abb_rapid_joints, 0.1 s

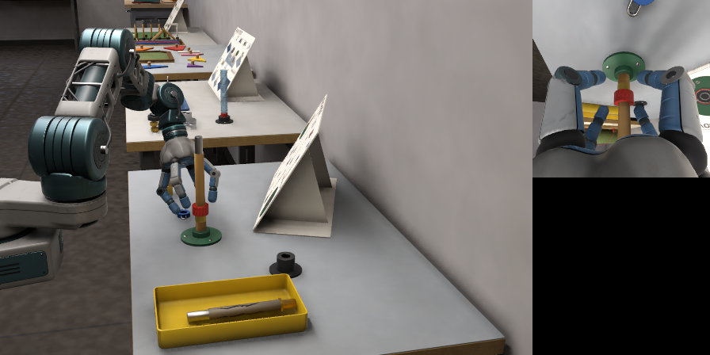R joints 30 -91 51 81 51 65 52, 492 135 85, 8 -53 -85, 80 -48 37, 75, tips 0 -47 157, 47 0 157, 0 47 157, -47 0 157. Torso joints 547. Base. Camera 106 -1155 642, 38 86 -35, 91 -40 1
MoveAbsJ [30.4,-91.0,51.2,81.3,51.3,65.3,52.4], vmax, fine, tool0;
g_MoveTo 75.4;
Set_thumb [0.0,-47.0,157.3];
Set_index [47.2,0.0,157.4];
Set_middle [0.0,47.3,157.2];
Set_ring [-47.0,0.0,157.5];
Set_torso [547.0];
Set_base [0.0,0.0,0.0];

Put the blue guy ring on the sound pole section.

MoveAbsJ [36.9,-105.6,44.1,93.6,46.2,53.0,45.5], vmax, fine, tool0;
g_MoveTo 76.0;
Set_thumb [0.0,-47.2,157.3];
Set_index [47.5,0.0,157.4];
Set_middle [0.0,47.9,157.2];
Set_ring [-47.4,0.0,157.5];
